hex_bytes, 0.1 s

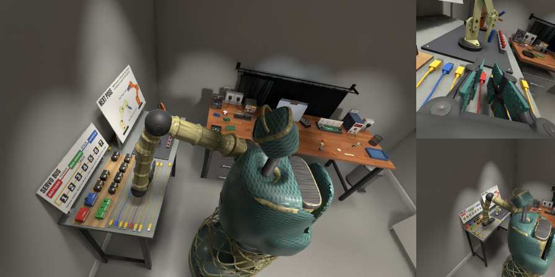R -214 1101 810, 9 26 96, 100 0 -9, 18. Base. Camera 1140, 10 70 71, 99 -15 0

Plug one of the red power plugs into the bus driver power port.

7F97FA820800800800D61800800800
